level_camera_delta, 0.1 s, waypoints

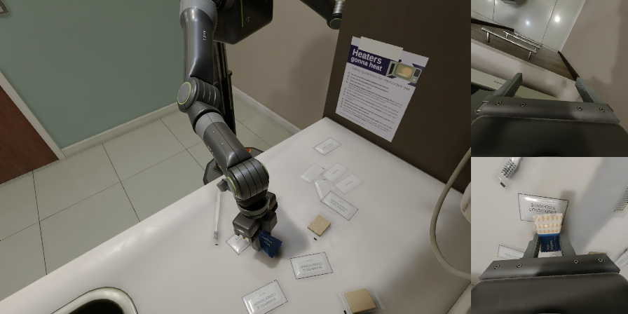R 17 586 307, 11 99 -9, 58 1 81, 37. L 680 526 1128, 0 100 0, 59 0 81, 110. Camera 616, -6 70 71, 100 8 0

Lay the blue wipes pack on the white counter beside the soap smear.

R499469500500501499503 L500500501500500500500
